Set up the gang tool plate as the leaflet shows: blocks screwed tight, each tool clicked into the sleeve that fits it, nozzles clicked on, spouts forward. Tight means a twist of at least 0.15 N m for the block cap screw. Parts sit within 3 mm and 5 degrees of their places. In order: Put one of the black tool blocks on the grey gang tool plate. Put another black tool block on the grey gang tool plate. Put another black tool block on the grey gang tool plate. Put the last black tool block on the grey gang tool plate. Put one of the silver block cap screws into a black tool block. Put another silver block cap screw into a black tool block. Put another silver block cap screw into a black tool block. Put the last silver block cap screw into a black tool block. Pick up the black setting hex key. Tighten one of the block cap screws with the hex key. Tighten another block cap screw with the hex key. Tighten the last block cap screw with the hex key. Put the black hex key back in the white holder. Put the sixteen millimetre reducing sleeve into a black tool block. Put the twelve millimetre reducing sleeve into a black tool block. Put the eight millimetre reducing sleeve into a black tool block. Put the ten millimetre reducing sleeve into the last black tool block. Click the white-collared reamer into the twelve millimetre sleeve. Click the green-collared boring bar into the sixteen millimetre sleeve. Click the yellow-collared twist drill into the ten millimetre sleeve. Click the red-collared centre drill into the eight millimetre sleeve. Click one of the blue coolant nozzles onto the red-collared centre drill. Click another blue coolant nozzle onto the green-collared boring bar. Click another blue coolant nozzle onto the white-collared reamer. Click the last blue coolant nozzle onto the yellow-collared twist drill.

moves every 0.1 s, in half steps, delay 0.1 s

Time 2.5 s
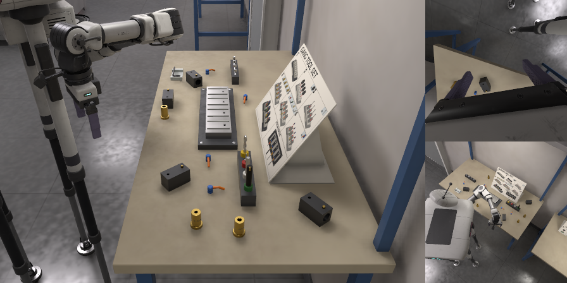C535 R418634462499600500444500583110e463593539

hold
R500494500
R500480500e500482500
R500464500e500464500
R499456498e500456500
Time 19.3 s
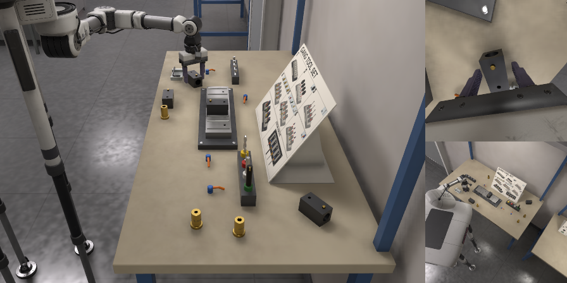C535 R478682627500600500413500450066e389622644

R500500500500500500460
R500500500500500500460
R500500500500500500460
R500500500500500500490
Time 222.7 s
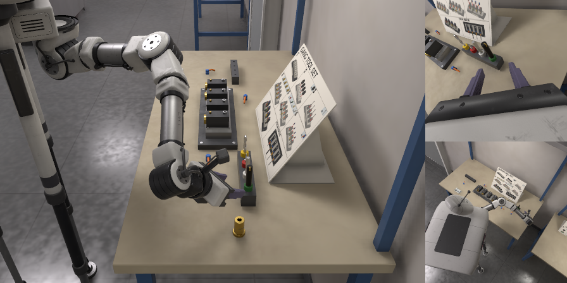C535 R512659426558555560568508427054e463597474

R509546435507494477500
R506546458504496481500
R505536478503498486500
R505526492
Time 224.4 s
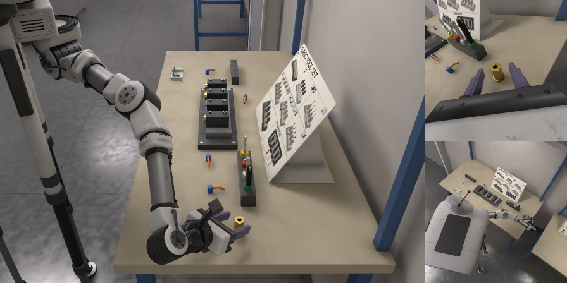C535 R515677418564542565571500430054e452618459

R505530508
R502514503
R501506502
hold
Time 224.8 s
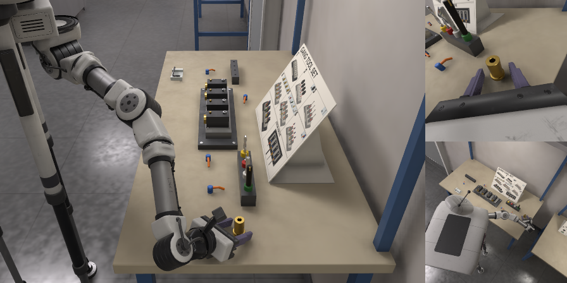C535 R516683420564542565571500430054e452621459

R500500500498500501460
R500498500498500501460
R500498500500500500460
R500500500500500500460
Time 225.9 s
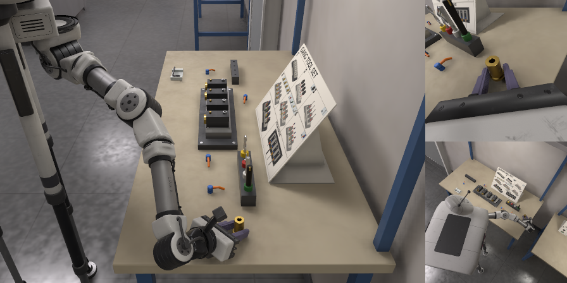C535 R516683420563542565571500430031e452620460

R499468503499500503500
R492444521497502514500
R483428544494504528500
R476430570491504534500e567408609
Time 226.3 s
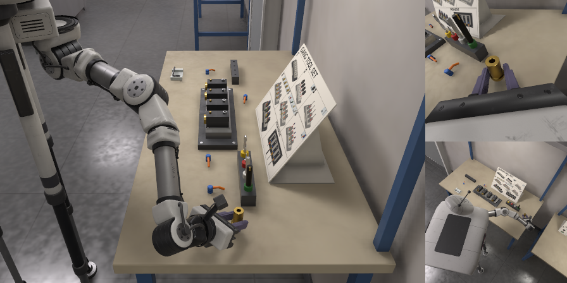C535 R514672424560551562569506428031e461607469

R470442590490504537500e557408623
R467454601491506539500e539404625
R463462606491506539500
R462468607490506540500
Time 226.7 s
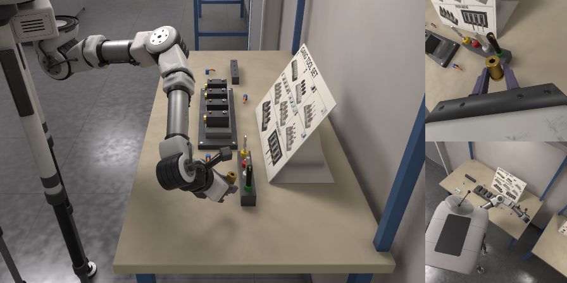C535 R507662445546570555562519424031e471588496

R462474607489508538500
R460478608488510536500e504476647
R461480610488510536500
R462482612486510537500
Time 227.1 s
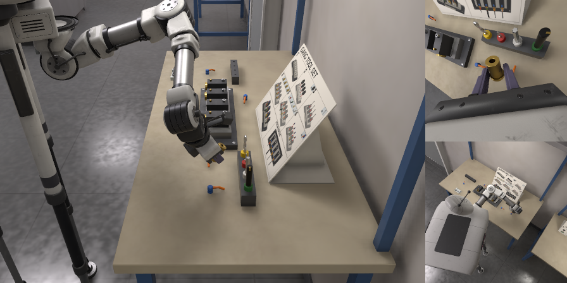C535 R499657469529585545550527417031e472581528

R461484610486510537500
R463488609485512536500
R463492609484512534500
R462494612482512535500
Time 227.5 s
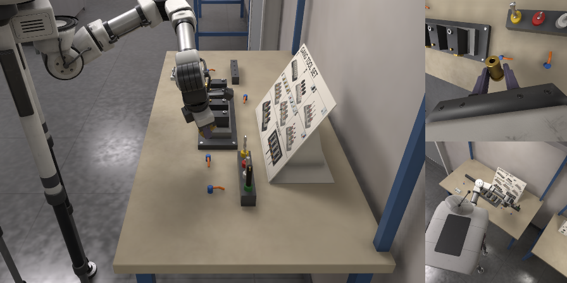C535 R491654493509594533534528410031e463580559

R464496611482514535500e434530623
R465498610481514533500
R465502610480512532500e419524599
R467508611480512532500e418520583
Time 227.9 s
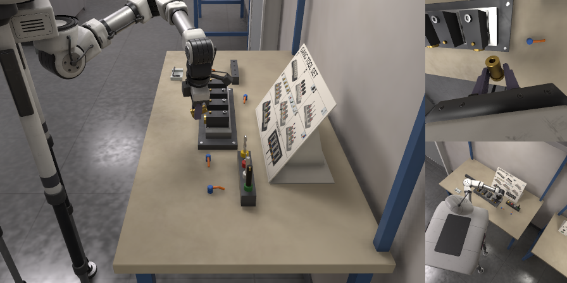C535 R484654517487597519519521404031e447586584

R470512609480514532500
R476520603479514530500
R482528594479512527500
R488536571483510522500e468536528
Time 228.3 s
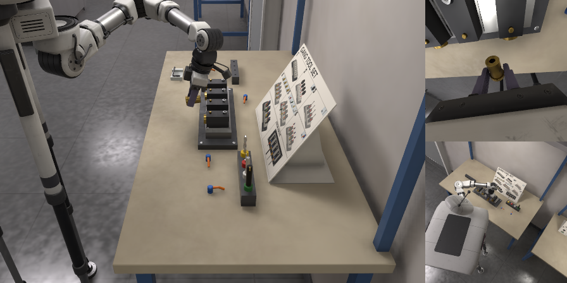C535 R479659540467594505505508400031e432594598

R498540549486508516500e486508509
R504534526490506511500e502500499
R506522510494502506500
hold
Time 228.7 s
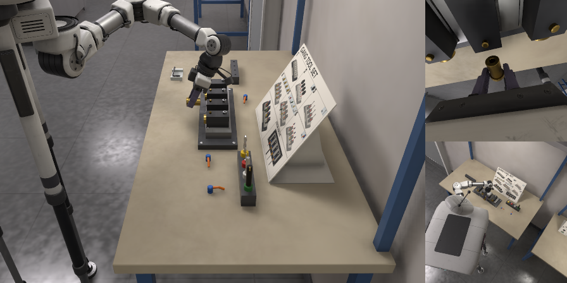C535 R479666547458591500501500400031e431596599

R502502499500500500500
hold
hold
hold
R506506498
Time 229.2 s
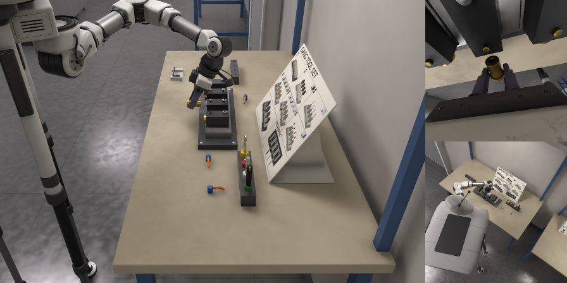C535 R479666547458591500501500400031e431597599

R512512500
R515516498
R515514498
R512508500
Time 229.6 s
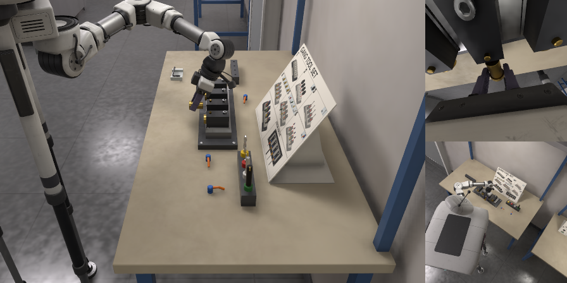C535 R482669546458591500501500400031e434599597

R509502499
R507500500
R507500500
R508500502
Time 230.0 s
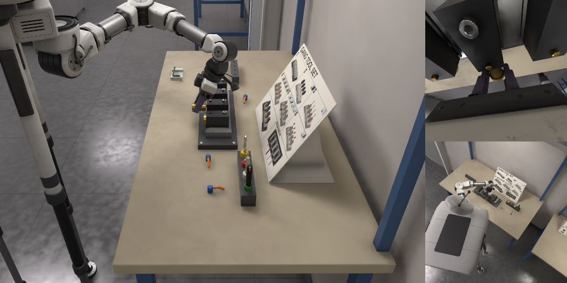C535 R484670546458591500501500400031e435599597

R507498500
R506498498
hold
hold
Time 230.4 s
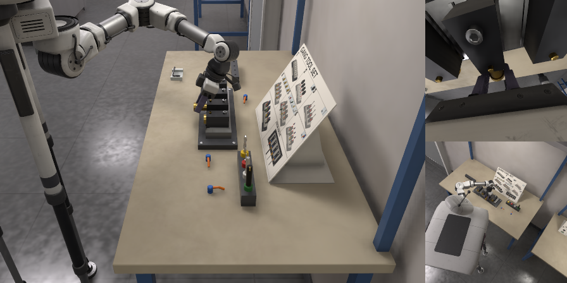C535 R485670547458591500501500400031e436599596

hold
R502500499
R504500500
R507498500499500498500
R509498499500500496500
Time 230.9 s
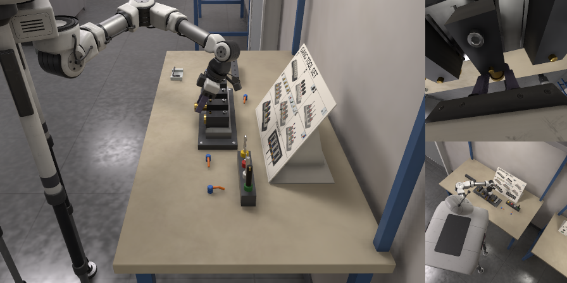C535 R486670547458591499501500400031e436599596

R510498501499500484500
R512498500502500473500
R509496499502500466500
R509496499501500464500
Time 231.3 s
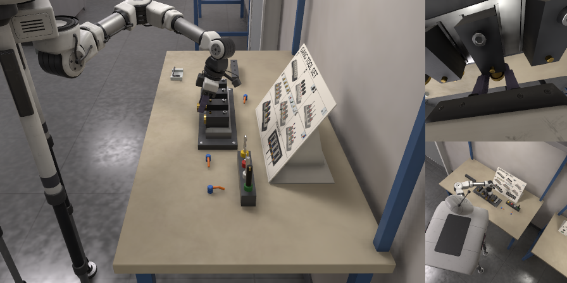C535 R488670547475597500501500400031e431598599

R509496499499500465500
R509496499500500469500
R506496498500502478500
R504498500499500487500
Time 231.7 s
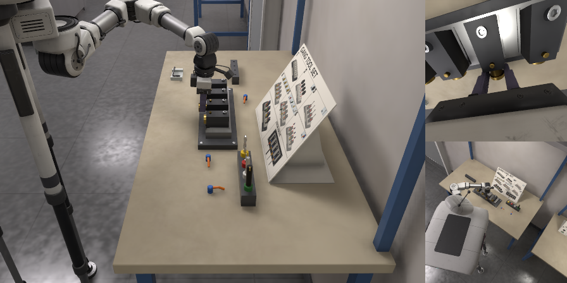C535 R490669547497600501501501400031e422596603

R503498498498500494500
hold
hold
R499500498500500500513
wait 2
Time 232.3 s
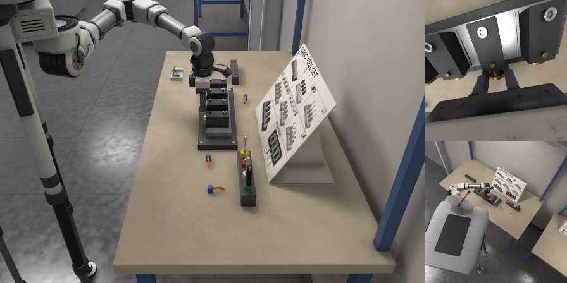C535 R490669547500600500501500400031e421596603

hold
hold
hold
hold
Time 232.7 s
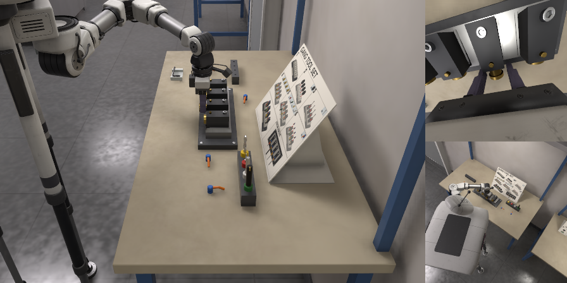C535 R490669547500600500501500400044e421596603

hold
hold
hold
R499500503
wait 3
R496500500
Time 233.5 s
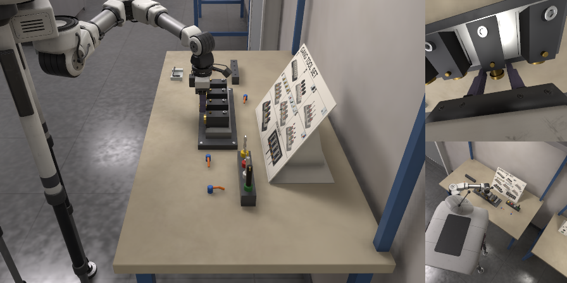C535 R490669547500600500501500400044e421596604

R490500499
R483500499
R478500500
R473502503
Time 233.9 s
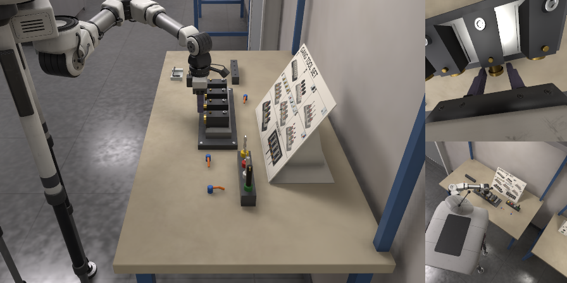C535 R486669547500600500501500400044e419596604

R472504508
R481506522
R492508529
R507510526
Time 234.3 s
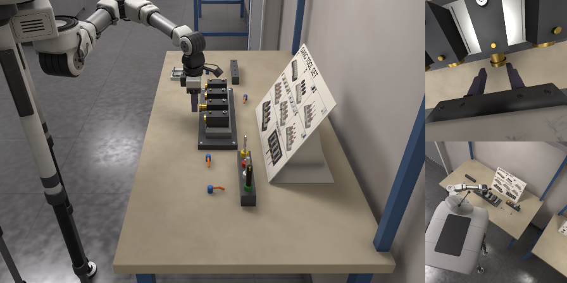C535 R482671551500600500501500400044e413596606

R519508519
R524504511
R525500503
R522500500
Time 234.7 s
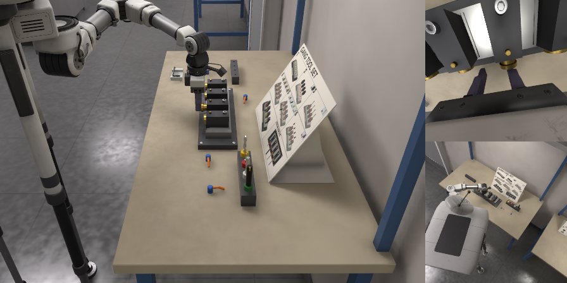C535 R487672553500600500501500400044e415597606

R514500500
R507500500
hold
hold
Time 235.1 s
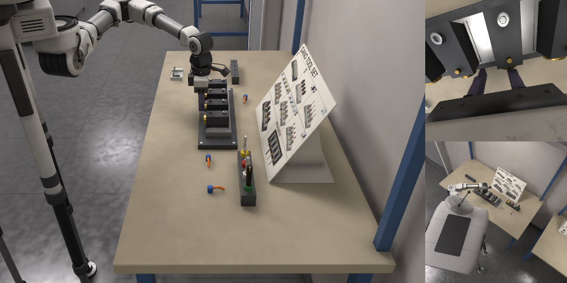C535 R488672554500600500501500400044e417597605

R496492500
R488482500
R486458500
R491436496498500501495
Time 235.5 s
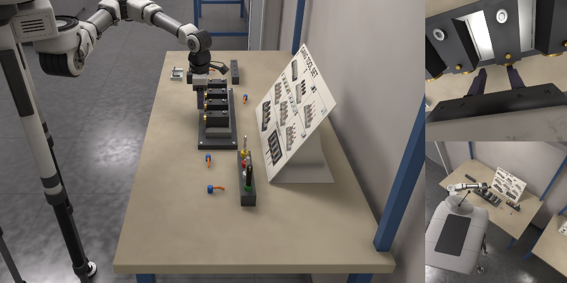C535 R487667553500600500501500400044e414595606

R500424478499500506500
R513424454501500509500
R527436426500500512500
R535450406500500514500
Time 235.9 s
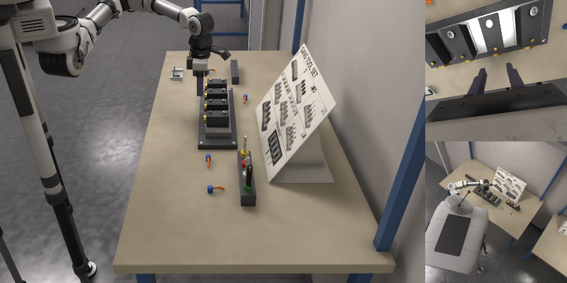C535 R489651544494600500501500400039e422586600

R540460399500500514500
R542468395500500512500
R544476394500500512500e598498426
R546480393500500512500
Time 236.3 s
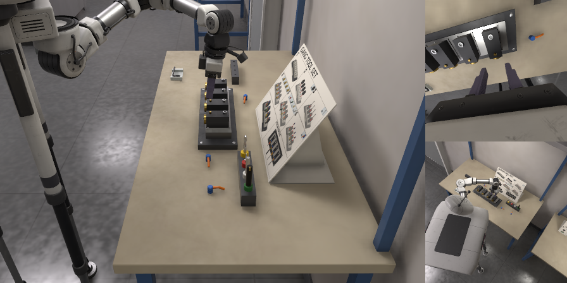C535 R498643521484599500501500400039e444583585

R546486393499500513500
R546490393499500513500
R547494392500500512500
R546498390500500512500
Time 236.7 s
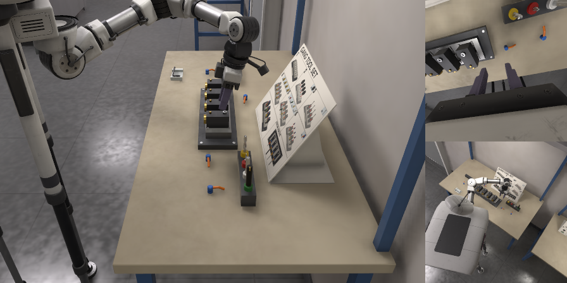C535 R508641497474597500501500400039e462585563

R545504391499500513500
R547512394500500512500
R544520398499500510500
R540528406499500510500
